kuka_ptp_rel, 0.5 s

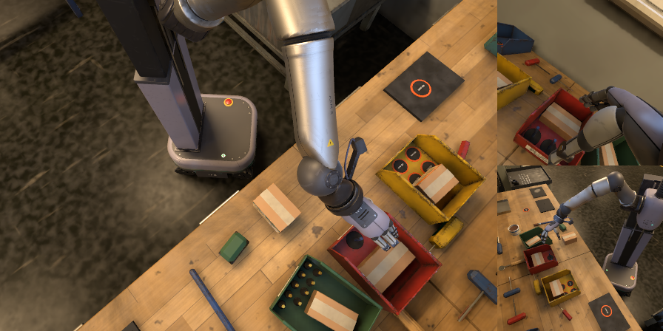R joints 141 18 -56 95 -79 37 101, 461 -546 178, 34 10 -93, 69 -70 18, 81, tips 13 -10 103, 18 87 105, 3 89 106, -10 90 102. Torso joints 769. Camera 224 -648 772, -2 32 -95, 100 6 0

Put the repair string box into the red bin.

PTP_REL {A1 0.19, A2 -0.18, A3 -0.06, A4 0.36, A5 0.13, A6 0.03, A7 -0.21}
